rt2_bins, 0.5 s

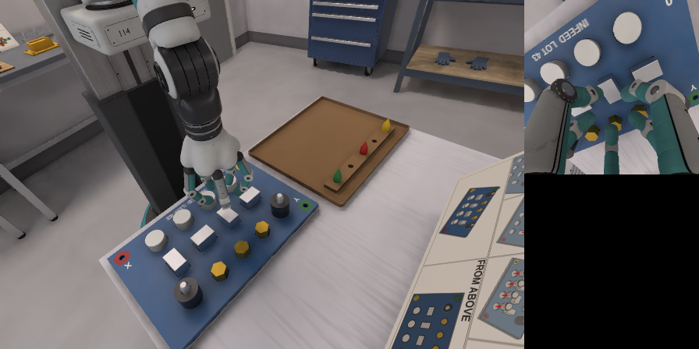R 551 -140 113, 0 -1 -100, 99 10 0, 44, tips 0 -30 147, 29 -9 146, 18 24 147, -18 24 146, -29 -9 146. Camera 874 -326 513, -51 48 -71, 74 67 -8

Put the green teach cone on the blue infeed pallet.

0 172 216 129 129 129 137 184 128 128 128 128 128 128 128 128 128 128 128 128 128 128 128
